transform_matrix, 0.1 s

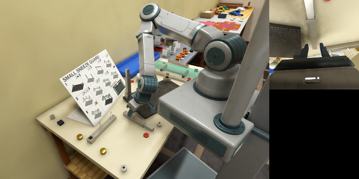R 327 227 55, 41 7 -91, -19 98 0, 40. Base. Camera -186 611 630, 65 -51 -56, -63 -78 -2
matrix: -0.895 -0.187 0.405 0.327 -0.172 0.982 0.074 0.227 -0.412 -0.003 -0.911 0.055; gripper: 0.040
base: 0.000 0.000 0.000

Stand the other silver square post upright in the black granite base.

matrix: -0.893 -0.195 0.405 0.325 -0.179 0.981 0.078 0.227 -0.412 -0.003 -0.911 0.033
